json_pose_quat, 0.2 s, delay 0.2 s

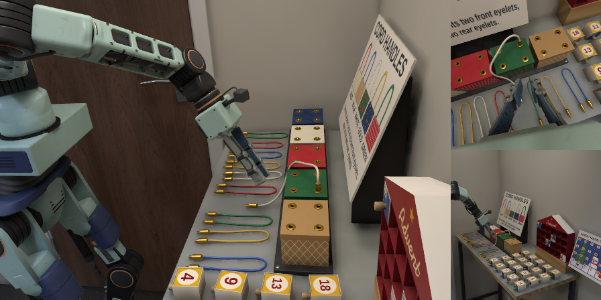R 601 -36 118, 52 -15 -84, -10 -99 11, 21. Base. Camera 725 -816 584, -22 86 -45, 98 19 -11
{"arm": {"position": [0.601, -0.036, 0.118], "rotation": [0.066, 0.959, -0.033, 0.273], "gripper": 0.021}, "base": [0.000, 0.000, 0.000]}

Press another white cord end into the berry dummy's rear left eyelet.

{"arm": {"position": [0.577, -0.013, 0.089], "rotation": [0.021, 0.997, -0.023, 0.065]}}
